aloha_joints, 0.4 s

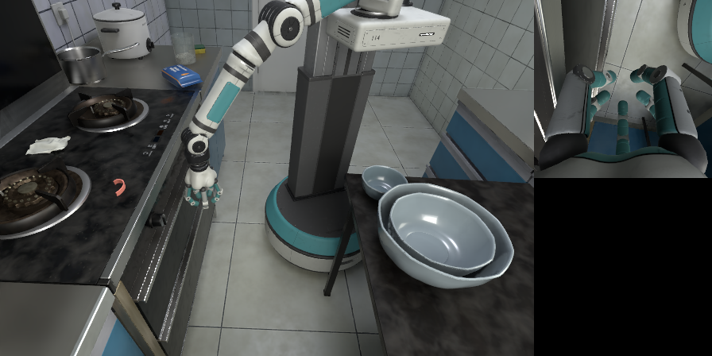R joints 80 101 41 0 38 -114, 172 -611 166, 0 0 -100, 82 57 0, 45, tips 0 -30 146, 29 -9 147, 18 24 146, -18 25 146, -29 -9 147. Torso joints 786. Camera 930 -635 906, -71 24 -66, 30 95 2
[1.388, 1.763, 0.710, -0.007, 0.666, -1.985, 0.28, 0.000, -0.030, 0.146, 0.029, -0.009, 0.147, 0.018, 0.024, 0.146, -0.018, 0.025, 0.146, -0.029, -0.009, 0.147, 0.786]

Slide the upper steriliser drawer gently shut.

[1.363, 1.659, 0.932, -0.004, 0.550, -1.966, 0.48, 0.000, -0.048, 0.146, 0.044, -0.015, 0.147, 0.027, 0.037, 0.146, -0.027, 0.037, 0.146, -0.044, -0.014, 0.147, 0.786]
